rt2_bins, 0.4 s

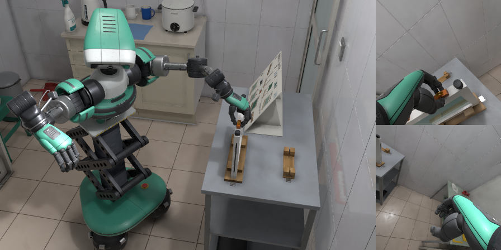R 530 -521 1214, 0 0 -100, 97 25 0, 30, tips 15 25 125, 21 69 125, 4 69 126, -13 70 121, -27 72 109. L 701 169 1049, 4 -1 -100, -86 -50 -3, 14, tips 14 -32 124, 25 -61 126, 6 -61 125, -10 -42 56, -22 -42 51. Base. Camera 1409 -936 2049, -53 59 -61, 75 66 -1

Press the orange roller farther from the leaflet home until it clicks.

0 128 128 128 128 128 128 177 128 128 128 128 128 128 128 128 128 128 128 128 128 128 128 127 128 149 128 137 128 198 128 131 128 127 125 128 128 127 128 128 129 133 128 129 131 128 128 128
